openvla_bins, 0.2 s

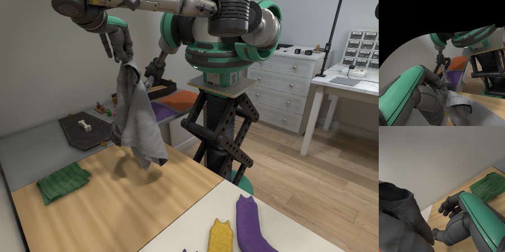R -227 36 794, 49 56 -67, -87 28 -40, 37, tips 15 21 124, 21 73 126, 4 73 125, -13 74 122, -27 76 110. L -169 -177 581, 8 67 74, -7 74 -67, 0, tips 16 -44 122, 21 -57 126, 4 -54 124, -12 -51 122, -28 -53 109. Base. Camera 1330, -5 -87 -50

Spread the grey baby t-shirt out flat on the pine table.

134 136 122 128 128 128 99 128 128 128 128 128 128 128 128 128 128 128 128 128 128 128 128 128 128 128 128 128 0 128 128 128 128 128 128 128 128 128 128 128 128 128 128 128 128 128 128
